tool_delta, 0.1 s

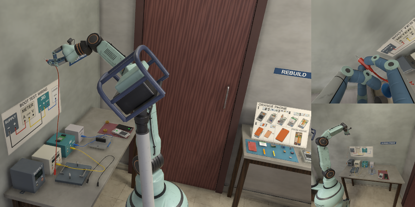R -486 460 1350, -91 42 -4, 42 91 2, 16, tips 0 25 106, 12 4 144, -9 2 142. Base. Camera 2006, 3 43 90, 100 -8 0

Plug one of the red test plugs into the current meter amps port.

R501500500500500500485t500500501i488498494m511499494 B500525500
